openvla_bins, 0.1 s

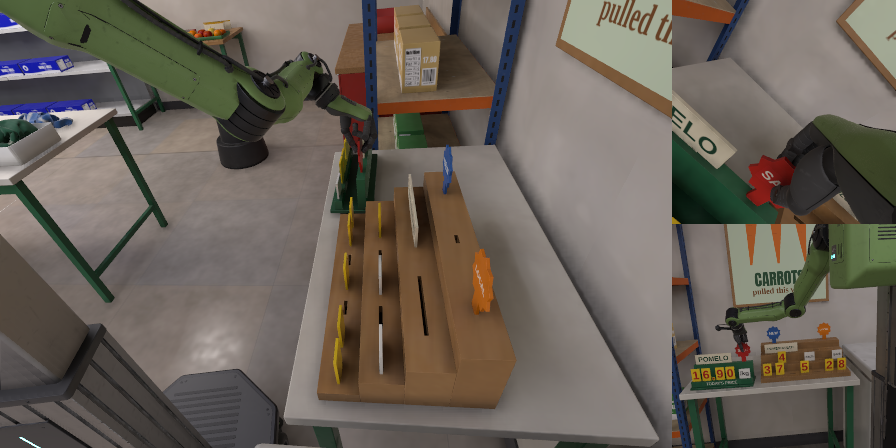R 62 -196 881, 16 85 50, 99 -10 -13, 6, tips 16 36 124, 24 57 125, 7 55 125, -10 43 56. Base. Camera 1387, -10 -77 -63

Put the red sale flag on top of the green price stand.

127 121 122 124 129 127 37 128 128 128 128 129 128 128 130 128 128 127 131 128 128 128
